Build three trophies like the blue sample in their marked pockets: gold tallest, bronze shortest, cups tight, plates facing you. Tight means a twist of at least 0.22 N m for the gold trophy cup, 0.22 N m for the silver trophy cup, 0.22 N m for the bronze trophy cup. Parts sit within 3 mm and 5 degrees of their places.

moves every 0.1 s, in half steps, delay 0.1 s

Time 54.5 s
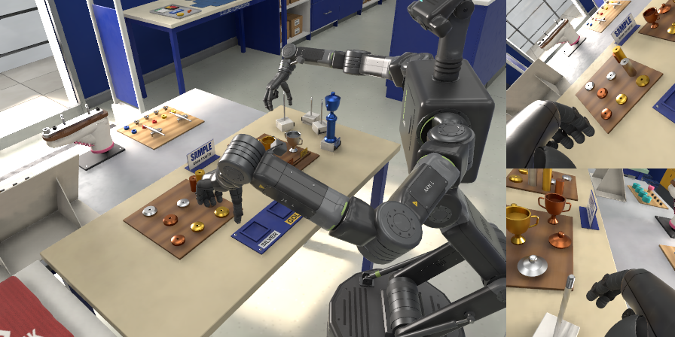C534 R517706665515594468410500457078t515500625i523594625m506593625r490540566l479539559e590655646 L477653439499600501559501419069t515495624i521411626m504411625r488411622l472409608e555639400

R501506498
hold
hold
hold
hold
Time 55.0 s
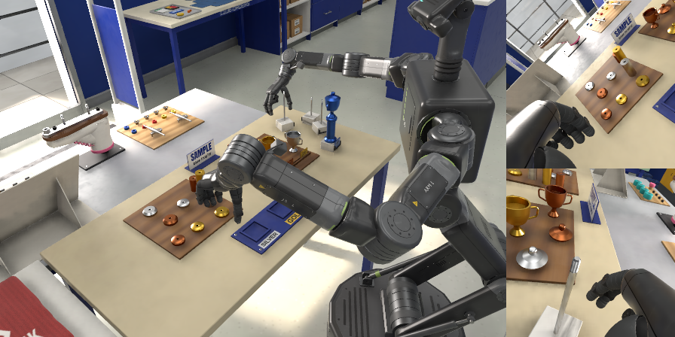C534 R517710665515594469410500457078t515500625i523594625m506593625r490540566l479539559e589656645 L477653439500600501559501419069t515495624i521411626m504411625r488411622l472409608e555639400

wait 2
R508512491t500504500i500495500m500495500
R513526480
R516536472t500504500
R516536472t500504500m500498500e537512511
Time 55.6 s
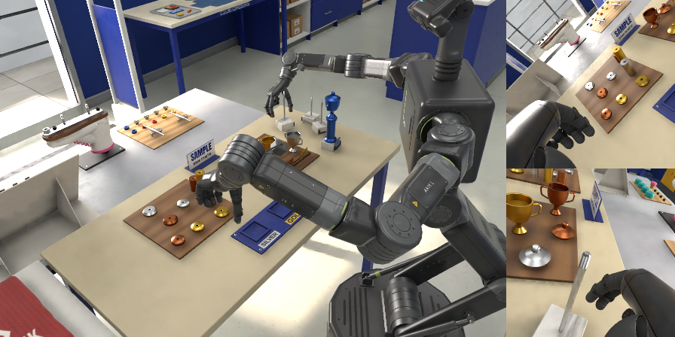C534 R518713663515594469410500457072t515503625i523590625m506590625r490540566l479539559e592658646 L477653439500600501559501419069t515495624i521411626m504411625r488411622l472409608e555639400

R514532478t500512500i500495500m500495499r500500498l500500498
R509526484t500503500i500496500m500497500r500500501l500499500
R504516491t500506500i500492500m500493500r500500501
R502506496t500508500i500488500m500489501r500500501
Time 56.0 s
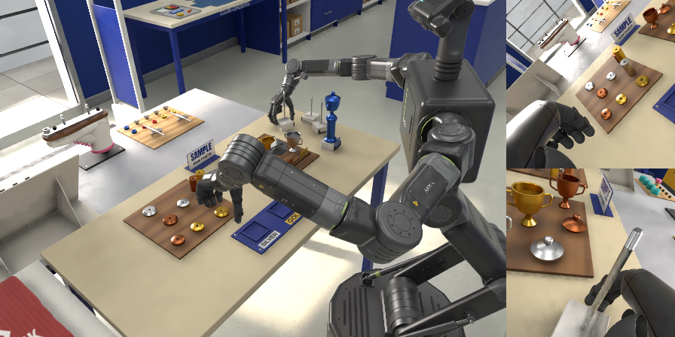C534 R520720658515594469410500457059t515511625i523586625m506585625r490540565l478539558e598660648 L477653439500600501559501419069t515495624i521411626m504411625r488411622l472409608e555639400

Rt500510500i500488500m500488500
Rt500500499i500499500m500500499
R504500500t501517498i499494499m500495498r500500498l501501499
Rt502533493i499487498m500487496r500500497l501501497
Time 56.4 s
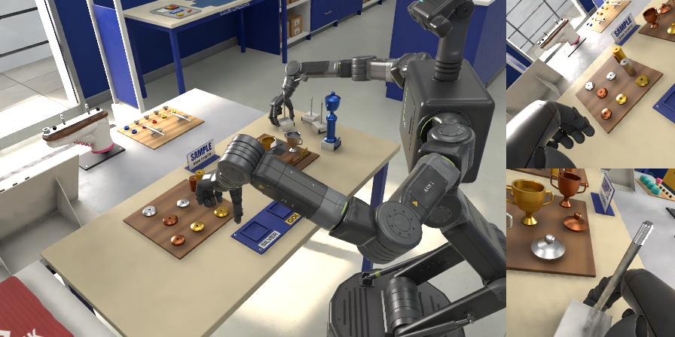C534 R520721658515594469410500457053t515512624i524580626m506580625r490540566l478539559e598661647 L477653439500600501559501419069t515495624i521411626m504411625r488411622l472409608e555639400

Rt503541488i498480496m500481495r500500497
Rr500500497l501500497
R501494498t504541487i498477495m499478494r500500497
R500474496r500500497l500500498
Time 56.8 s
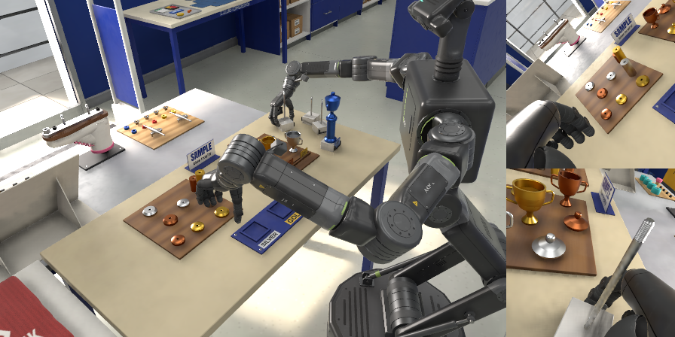C534 R520721658515594469410500457050t515515624i523580626m507580625r490540562l479539556e598661647 L477653439500600501559501419069t515495624i521411626m504411625r488411622l472409608e555639400

R498448488r500500497l500500498
R494426463
R489418430r500501497l500501498
R484426404
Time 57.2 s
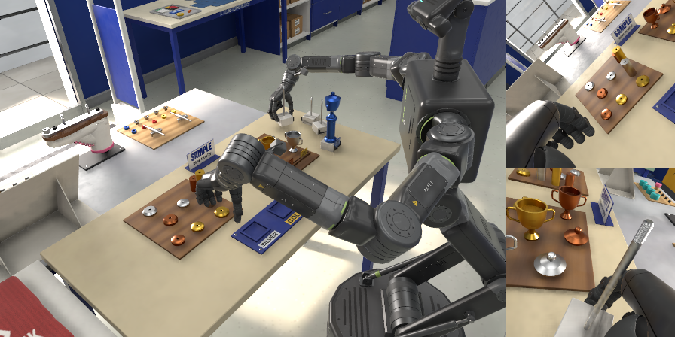C534 R519711653515594469410500457050t515515625i523579625m506579625r490540559l479539554e602658650 L477653440500600500559501419069t515495624i521411626m504411625r488411622l472409608e555639400

R481436392
R482444386r500501498l500501499e506482507
R480444385
R483444388
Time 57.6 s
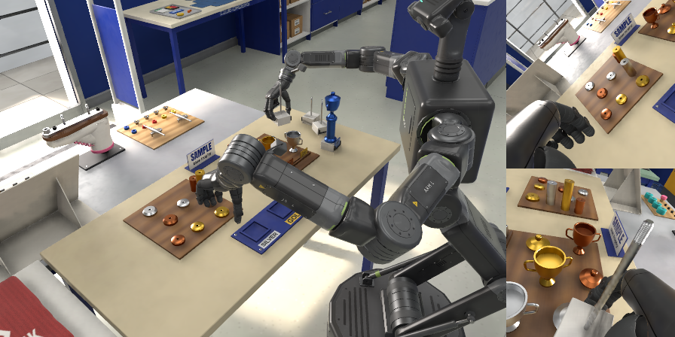C534 R515699630515594469410500457050t515515625i523579625m506579625r490541557l478541552e606654652 L477653439500600501559501419069t515495624i521411626m504411625r488411622l472409608e555639400

R482442386r499502499l500501499
R482444386
R480444385
R481446387
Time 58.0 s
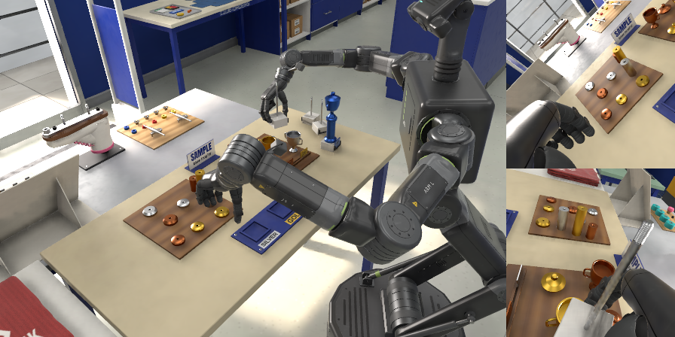C534 R511688607515594469410500457050t515515625i523579625m506579625r490543556l478542551e601652651 L477653439500600501559501419069t515495624i521411626m504411625r488411622l472409608e555639400

R483448393e448492480
R488456412e453488482
R492466438
R496482468
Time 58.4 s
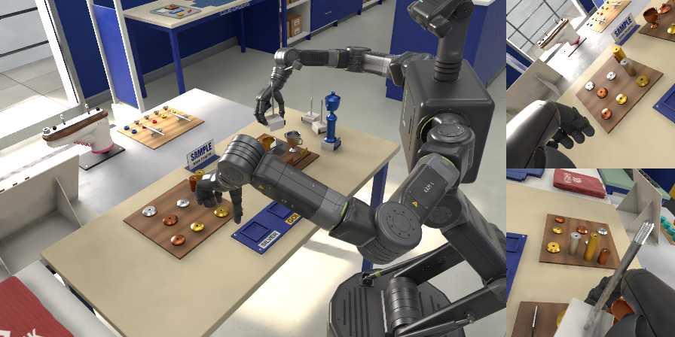C534 R507679587515594469410500457050t515515625i523579625m506579625r490543556l478542551e590651647 L477653439500600501559501419069t515495624i521411626m504411625r488411622l472409608e555639400

hold
R502496501
hold
hold
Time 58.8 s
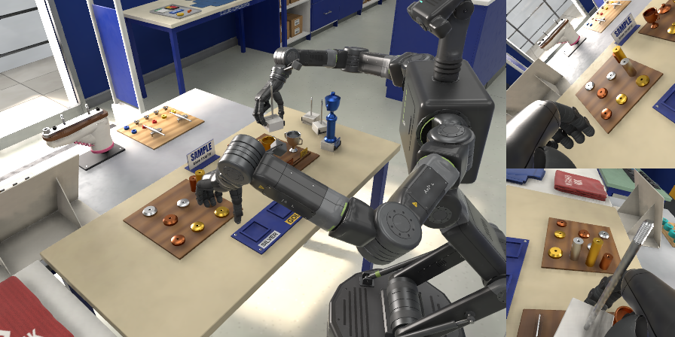C534 R506677584515594469410500457050t515515625i523579625m506579625r490543556l478542551e588651646 L477653439500600501559501419069t515495624i521411626m504411625r488411622l472409608e555639400

hold
R502490501 L502492501
R504478502e497502492 L504480502e494500508
R504460502e497498486 L504462500e489494515
R502446501e496488483 L504448500e488480519
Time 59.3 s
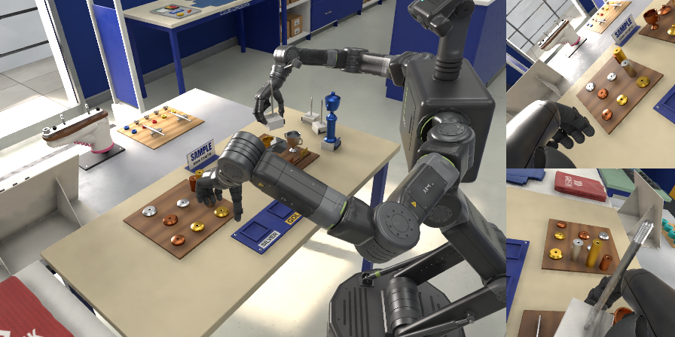C534 R506674584515594469410500457050t515515625i523579625m506579625r490543556l478542551e587651645 L477650439499600501558501419069t515495624i521411626m504411625r488411622l472409608e555639401

R502442501e494480484 L502442501e485472520
R502446501e493478486 L502448501e486472518
R502458501e496478489 L502458501e492474514
R502462501e496478489 L502462501e493476512
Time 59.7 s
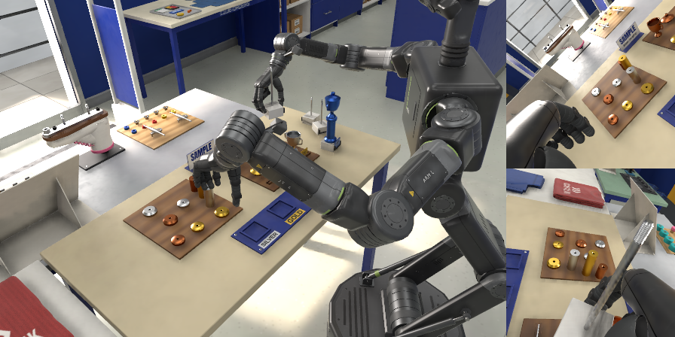C534 R506664584515594469410500457050t515515625i523579625m506579625r490543556l478542551e586648642 L477640439499600501559501419069t515495624i521411626m504411625r488411622l472409608e552634404

R502462501e496480489 L502464501e493476512
R503466499e497484488 L504470502e493480512
R503478499e498492488 L504480502e495490511
Re499500491 Le496498509
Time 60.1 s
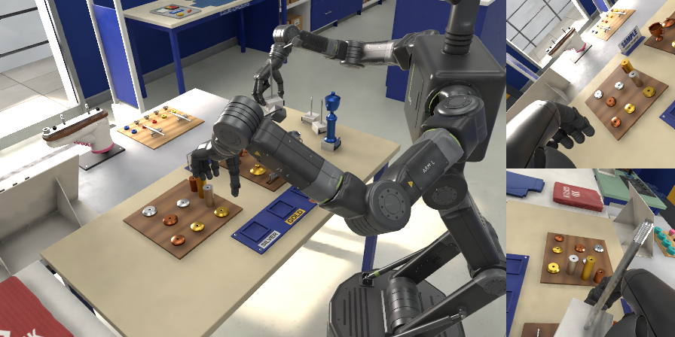C534 R506657584515594469410500457050t515515625i523579625m506579625r490543556l478542551e586644640 L477633439500600501559501419069t515495624i521411626m504411625r488411622l472409608e551629407

R504498502 L502500501
hold
hold
R502494501
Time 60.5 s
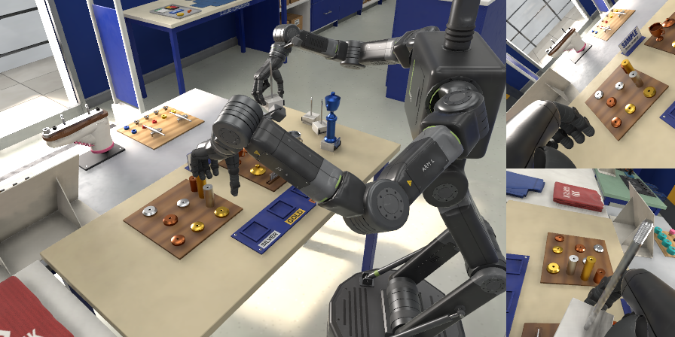C534 R506657584515594469410500457050t515515625i523579625m506579625r490543556l478542551e586644639 L477633439500600501558501419069t515495624i521411626m504411625r488411622l472409608e551629408

Re499486506
Re506464518
Re509450524
Re508450521
